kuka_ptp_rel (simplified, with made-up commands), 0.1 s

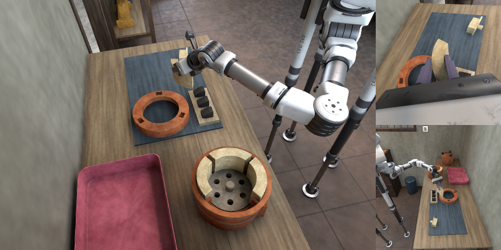R joints -28 83 82 114 83 51 12, 626 -384 199, -6 -77 -64, -100 8 0, 30. Torso joints 595. Base. Camera 1158 250 834, -43 -49 -76, -71 70 -5

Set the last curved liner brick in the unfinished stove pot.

PTP_REL {A1 -2.86, A2 0.28, A3 -0.63, A4 0.65, A5 -0.51, A6 0.57, A7 -0.12}
GRIP(0.0)
